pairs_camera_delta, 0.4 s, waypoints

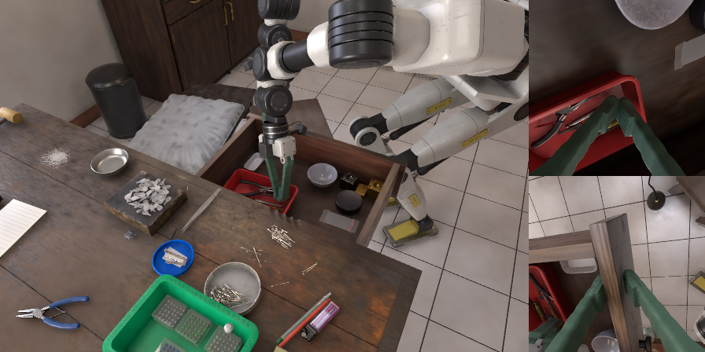R 20 -152 1080, -3 83 55, 51 -46 72, 18. L 44 51 955, 9 93 35, 55 24 -80, 0. Camera 762, -5 -69 -72

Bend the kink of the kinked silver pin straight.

R: position x=+0 y=+0 z=+0 rotation rx=-0.2 ry=-0.1 rz=+0.1 grip=-10 | L: position x=+2 y=+1 z=+1 rotation rx=-2.4 ry=-16.1 rz=-2.6
